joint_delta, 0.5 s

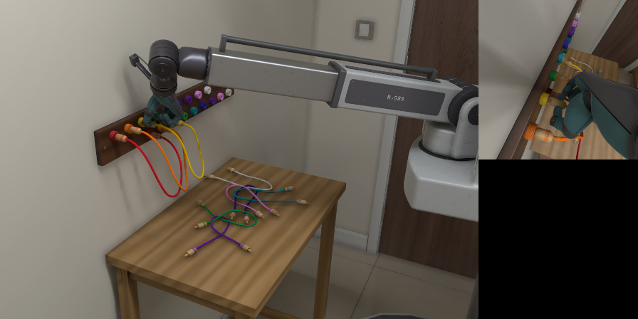R joints -32 100 289 -27 -96 137, 780 342 311, 44 25 -86, -13 -93 -34, 0, tips 16 35 104, 19 59 104, 7 33 70, -8 29 63, -17 31 56. Torso joints 703. Base. Camera 79 1379 784, 36 -84 -42, -92 -40 1

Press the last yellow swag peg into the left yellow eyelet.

R502500504500501498500t507531473i508473473m500500499r500500499l501500501 B500500500
